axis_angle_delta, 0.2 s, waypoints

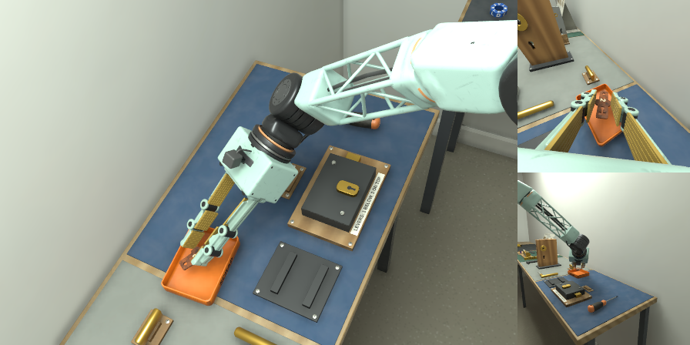R 1110 30 74, 36 72 -60, 85 -52 -12, 38. Camera 683 345 990, 35 -46 -82, -88 -45 -13

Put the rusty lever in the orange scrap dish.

position: 0.0 0.0 -0.4; gripper: 0.0
